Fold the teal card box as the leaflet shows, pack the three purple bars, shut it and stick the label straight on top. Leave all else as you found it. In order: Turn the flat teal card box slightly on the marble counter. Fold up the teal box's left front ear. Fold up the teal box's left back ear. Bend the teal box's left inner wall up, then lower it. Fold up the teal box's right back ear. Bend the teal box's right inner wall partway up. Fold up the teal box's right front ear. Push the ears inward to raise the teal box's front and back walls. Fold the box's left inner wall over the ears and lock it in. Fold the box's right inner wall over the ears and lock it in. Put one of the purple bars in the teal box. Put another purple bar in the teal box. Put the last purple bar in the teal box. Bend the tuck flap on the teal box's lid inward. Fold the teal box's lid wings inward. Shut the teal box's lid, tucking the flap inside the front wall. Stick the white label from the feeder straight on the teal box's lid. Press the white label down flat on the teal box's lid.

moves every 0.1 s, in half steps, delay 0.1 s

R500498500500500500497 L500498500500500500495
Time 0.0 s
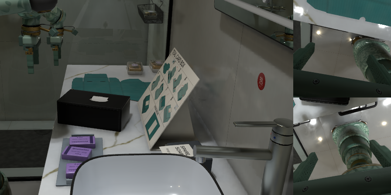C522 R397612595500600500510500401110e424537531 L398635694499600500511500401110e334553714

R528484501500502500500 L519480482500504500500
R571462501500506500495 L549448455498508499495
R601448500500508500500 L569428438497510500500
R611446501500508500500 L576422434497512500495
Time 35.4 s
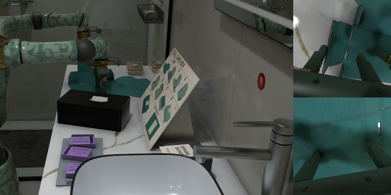C522 R452664678500600500537500407095e443596609 L434641719518598499538492408057e362597755

L518484459495504509495
L518490459496504507500
L516496465497504510508
L515502490496504513500
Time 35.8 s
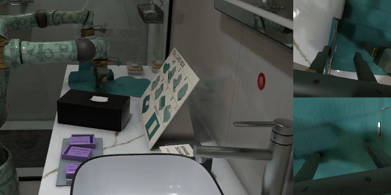C522 R452664678500600500537500407095e443596609 L438638711511599496536493407053e370593749

L514512510493502517500
R498526499 L513526483491500510500
R498522499 L514536444491500502500
R498500499 L510528451
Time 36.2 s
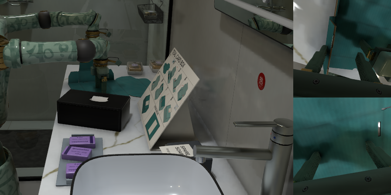C522 R452664678500600500537500407095e443596609 L440642706503599491536490407060e375595744

R498472499 L503512482
R498432499500500500500
R502406492502500501494
R532430476504496501500
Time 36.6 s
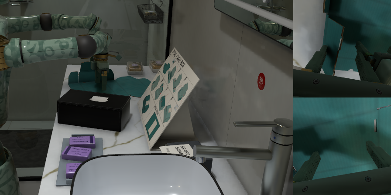C522 R452652678500600500537500407094e443588607 L441643704504599490536489407060e375596743

R566472459505492504492 L501502496500500500518
R587500450505490506500 L510508486505500504500
R590512449505492506494 L515512475513500506532
R588516446507492506500 L515514469515500504500
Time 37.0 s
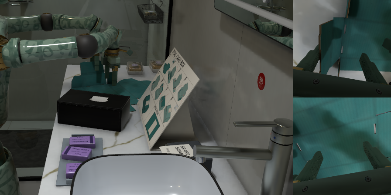C522 R469650668496600504543505410080e445591599 L443645701502600494536494407096e378595739

R583516449505492506500 L515514471515500504500
R551512469501494502500 L509508482
hold
R499498502501500498500 L498500501500500500500
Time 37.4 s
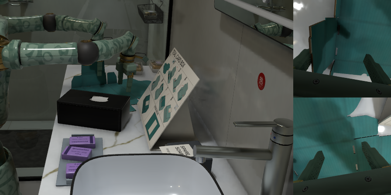C522 R481652661493600506547508412080e446594597 L445647697499600501536502407096e383595733

R498498501 L498500499
hold
hold
hold
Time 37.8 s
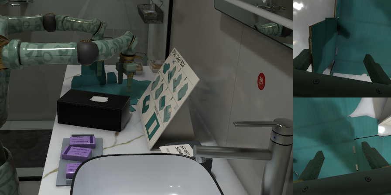C522 R480652661494600506547508412080e446594597 L445647697499600501536502407096e383595733

L496500499
hold
hold
hold
R468474503493510494509 L482494534494500498482
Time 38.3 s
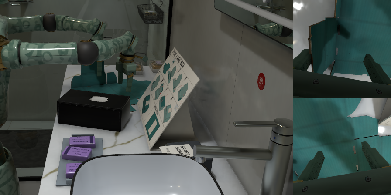C522 R480652661494600506547508412080e446594597 L444647697499600501536502407096e382595733

R435454508489518488513 L465490569487500494464
R417462528490514491500 L457486585483500493500
R418486547493508496500 L463488579487500494500
R423502557 L480494548492500498500
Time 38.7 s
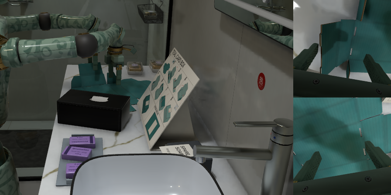C522 R465646667500600499538499408093e445587598 L437645713504600491536491407079e370597749

R426512560498502499503
R441534547e489506545 L498498499
R460558532
R481574515
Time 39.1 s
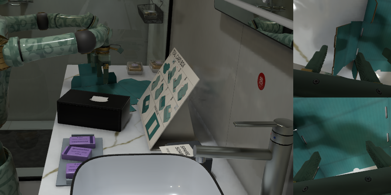C522 R453653677501600498537498407096e443588608 L436644715504599490536489407060e368597750

R494574505
R498554499
R501532498 L498500499
R500522500
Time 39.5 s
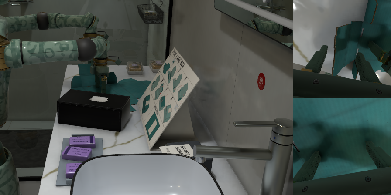C522 R452664678500600499537499407095e443595609 L436644715504599490536490407060e368597750

R501526498
R501526498
hold
hold
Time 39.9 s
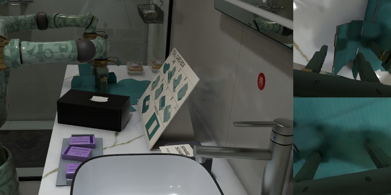C522 R452665678501600500537500407095e443596609 L436644714504599490536490407060e368597750

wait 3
L503500503
L505500504
hold
hold
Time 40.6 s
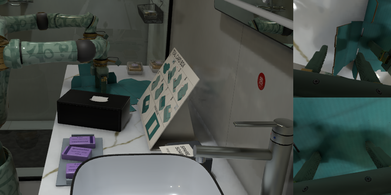C522 R452665678500600500537500407095e443596609 L436644715504599490536490407060e369597750

hold
L521498456
L532496426500500500516
L510498480502500501500
L477504564504502501509e468508532
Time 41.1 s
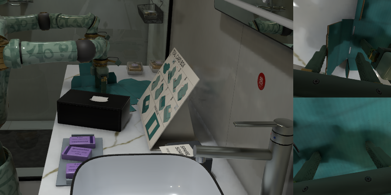C522 R452665678500600500537500407095e443596609 L440644705504600491536490407076e373596745

L462516603501506502500e448520550
L462530603499510504500
L462538597499512504500
L464538589499512504500
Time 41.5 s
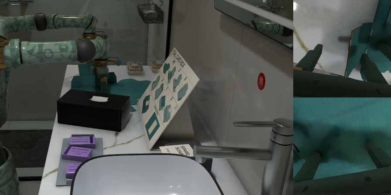C522 R452665678500600500537500407095e443596609 L431648726502600491531491405080e361601756

L477526558501508502500
L494510521502504501500
hold
hold
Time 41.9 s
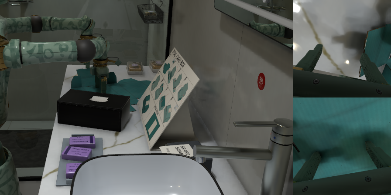C522 R452665678500600500537500407095e443596609 L427652736500600491526492404080e357603758

L502528501
L502554499
L504558499
L504548499
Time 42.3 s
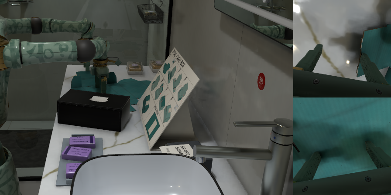C522 R452665678500600500537500407095e443596609 L427659735500600492526492404080e357607758

L502536499
L502524499
L506510495
L507508492
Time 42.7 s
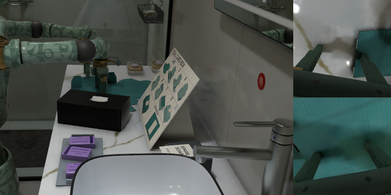C522 R452664678501600500537500407095e443596609 L427665735500600492526492404080e357610757

L508508486498500501500
L509506482
L508502486
L504498493
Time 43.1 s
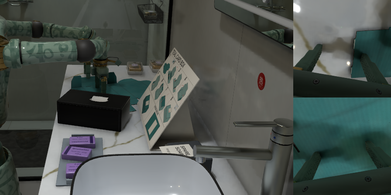C522 R452664678501600500537500407095e443596609 L428665733499600493527494404081e359610756

hold
hold
hold
L499498512
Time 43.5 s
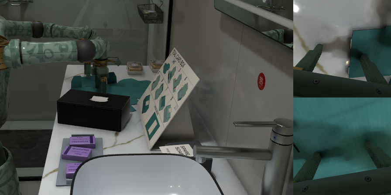C522 R452664678501600500537500407095e443596609 L428664732500600492526492404080e359610756

L496496522
L497506516
L501516504
L504514495
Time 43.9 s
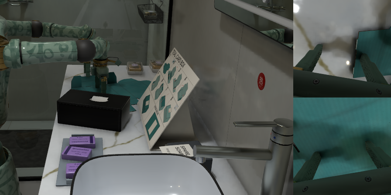C522 R452664678501600500537500407095e443596609 L427665735500600491526492404080e357610757

L507510492
L508510486
L509508484
L506504485
